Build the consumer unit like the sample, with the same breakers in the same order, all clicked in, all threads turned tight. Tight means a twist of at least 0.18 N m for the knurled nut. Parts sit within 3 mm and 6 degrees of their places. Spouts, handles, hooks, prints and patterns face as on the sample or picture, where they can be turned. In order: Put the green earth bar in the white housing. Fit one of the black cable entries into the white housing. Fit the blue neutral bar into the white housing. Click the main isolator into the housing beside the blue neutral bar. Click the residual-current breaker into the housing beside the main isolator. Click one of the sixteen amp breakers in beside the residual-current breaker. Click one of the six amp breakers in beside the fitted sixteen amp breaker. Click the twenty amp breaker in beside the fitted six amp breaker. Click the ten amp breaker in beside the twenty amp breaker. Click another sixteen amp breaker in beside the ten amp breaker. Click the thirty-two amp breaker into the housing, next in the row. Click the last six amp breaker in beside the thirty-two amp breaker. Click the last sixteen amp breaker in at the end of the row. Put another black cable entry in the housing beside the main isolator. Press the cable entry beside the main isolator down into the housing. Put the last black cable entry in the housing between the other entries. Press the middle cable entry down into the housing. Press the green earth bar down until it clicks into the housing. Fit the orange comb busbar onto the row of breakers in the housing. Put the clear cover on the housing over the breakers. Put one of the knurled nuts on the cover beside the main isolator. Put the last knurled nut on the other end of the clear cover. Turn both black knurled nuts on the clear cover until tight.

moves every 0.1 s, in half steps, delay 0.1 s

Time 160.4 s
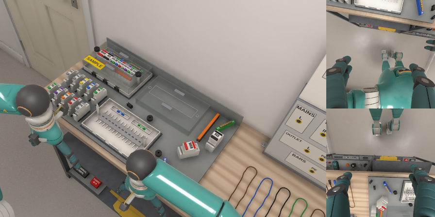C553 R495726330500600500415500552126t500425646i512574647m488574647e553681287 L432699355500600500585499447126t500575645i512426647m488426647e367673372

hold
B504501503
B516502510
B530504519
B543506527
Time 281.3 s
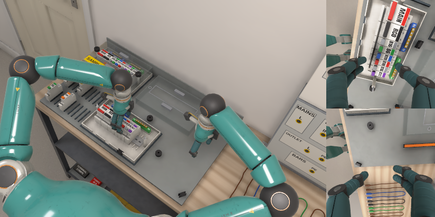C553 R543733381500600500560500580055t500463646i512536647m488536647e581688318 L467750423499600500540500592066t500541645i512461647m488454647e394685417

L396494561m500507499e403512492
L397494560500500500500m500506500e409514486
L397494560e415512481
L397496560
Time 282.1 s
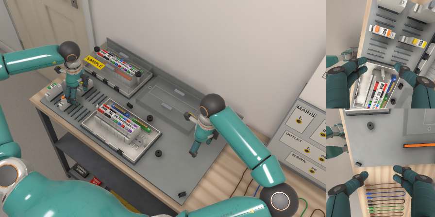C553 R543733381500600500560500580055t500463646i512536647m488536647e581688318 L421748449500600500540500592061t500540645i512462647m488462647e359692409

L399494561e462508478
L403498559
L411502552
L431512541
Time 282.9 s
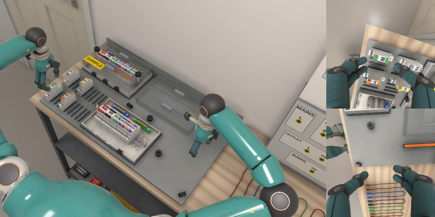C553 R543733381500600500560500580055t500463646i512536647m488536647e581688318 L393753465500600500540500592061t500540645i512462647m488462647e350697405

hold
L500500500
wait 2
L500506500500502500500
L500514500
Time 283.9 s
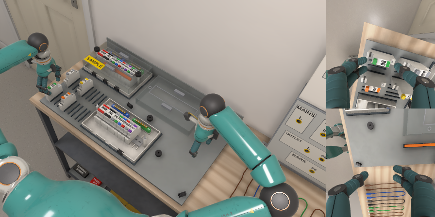C553 R543733381500600500560500580055t500463646i512536647m488536647e581688318 L393759465500600500540500591061t500540645i512462647m488462647e350698405

L500510500
hold
L500500500
hold
Lt500491500i500509500
Lt500488500i500515500
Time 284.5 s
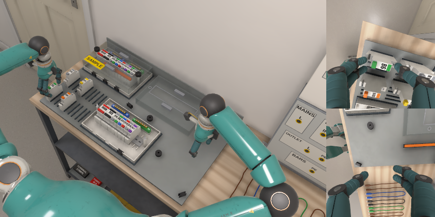C553 R543733381500600500560500580055t500463646i512536647m488536647e581688318 L393761465500600500540500592060t500539645i512462647m488462647e350699405

hold
hold
Lt500495500i500507500
Lt500493500i500510499
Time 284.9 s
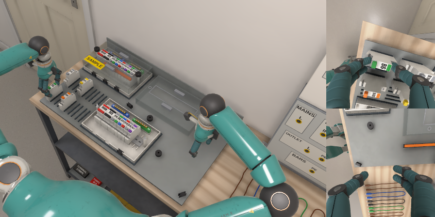C553 R543733381500600500560500580055t500463646i512536647m488536647e581688318 L393761465500600500540500592044t500529646i512474648m488462647e350699405

Lt500490499i500513497
Lt500489498i500516496
Lt500487497i500518494
Lt500487495i500521492
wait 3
L500488500
L502472501
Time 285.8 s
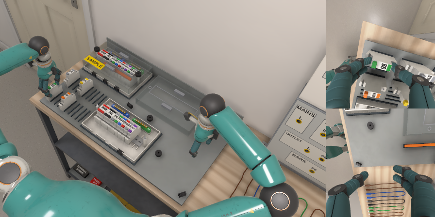C553 R543733381500600500560500580055t500463646i512536647m488536647e581688318 L393761465500600500540500592043t500529645i512475647m488462647e350699405

L507450497
L515434491e506476494
L531428482
L547432471
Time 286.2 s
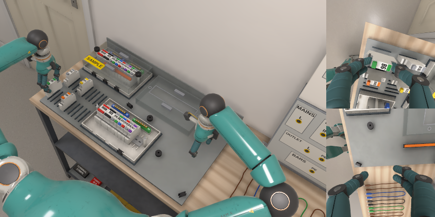C553 R543733381500600500560500580055t500463646i512536647m488536647e581688318 L396749464500600500540500592043t500529645i512475647m488462647e351695405

L564444460
L577454454
L589464448
L599472442e542474515
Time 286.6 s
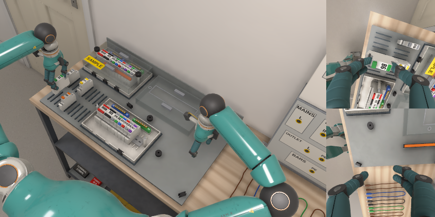C553 R543733381500600500560500580055t500463646i512536647m488536647e581688318 L411738455500600500540500591043t500529645i512475647m488462647e357690407

L601482439e550472515
L603488440e554474516
L604492439e562478518
L602494437e567478517
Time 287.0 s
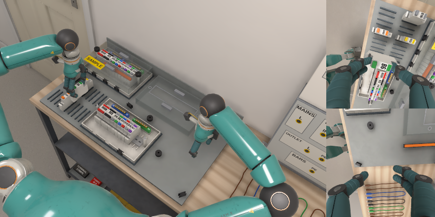C553 R543733381500600500560500580055t500463646i512536647m488536647e581688318 L434734442499600500540500591043t500529645i512475647m488462647e369684411

L601496439e571478515
L603494440e578478512
L603494440e586478508
L601496439e589480503
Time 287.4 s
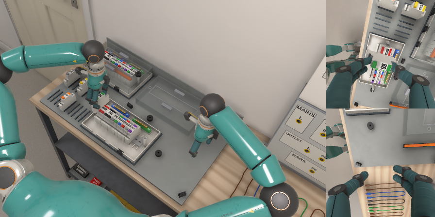C553 R543733381500600500560500580055t500463646i512536647m488536647e581688318 L456733428499600500540500591043t500529645i512475647m488462647e387679414

L601496439e592484498
L600498441e591486492
L586504448
L570512457
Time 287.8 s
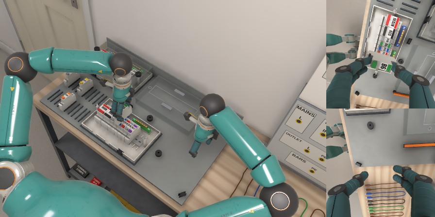C553 R543733381500600500560500580055t500463646i512536647m488536647e581688318 L479732415499600500540500591043t500529645i512475647m488462647e407676412

L543526473
L519538489
L504550498
L500556500
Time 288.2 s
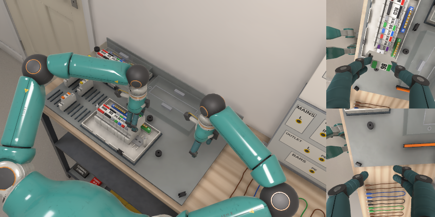C553 R543733381500600500560500580055t500463646i512536647m488536647e581688318 L487739410499600500540500591043t500529645i512475647m488462647e413679413

L500560500
L500556500
L497544501
L497528501
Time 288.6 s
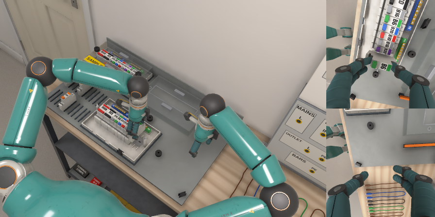C553 R543733381500600500560500580055t500463646i512536647m488536647e581688318 L487752410500600500540500591043t500529645i512475647m488462647e414684416

L500514500
L500506500
hold
hold
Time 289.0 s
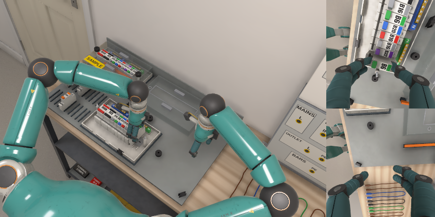C553 R543733381500600500560500580055t500463646i512536647m488536647e581688318 L487755410500600500540500591043t500529645i512475647m488462647e414685416

hold
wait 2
L498498503500498500500
L495500504499498502500
L496508502
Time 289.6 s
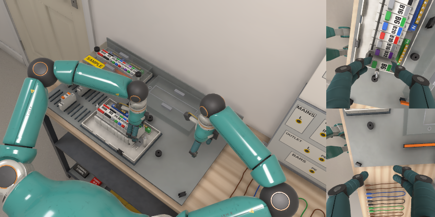C553 R543733381500600500560500580055t500463646i512536647m488536647e581688318 L486755411499600500540501592043t500529645i512475647m488462647e414685416

L499516502
L500520500e502502501
L500522500
L500522500
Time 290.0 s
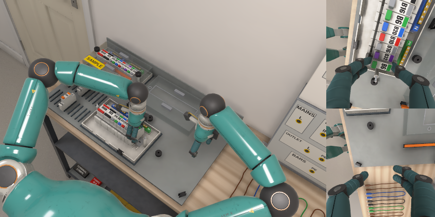C553 R543733381500600500560500580055t500463646i512536647m488536647e581688318 L486758411499600499540501592043t500529645i512475647m488462647e414686417

L500524500
L500524500t500498500i500503500
L498528499t500497501i500505501
L498526499t500495501i500508501
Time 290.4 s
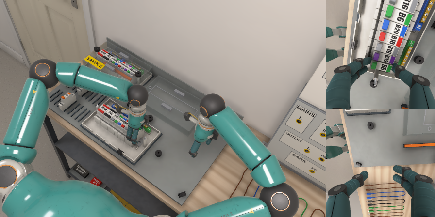C553 R543733381500600500560500580055t500463646i512536647m488536647e581688318 L486761411499600500539500592044t500529645i512474646m488462647e415687417

Lt500493502i500510502
L500526500497500501500t500492501i500513501
L500526500t500490500i500515500
L500518500
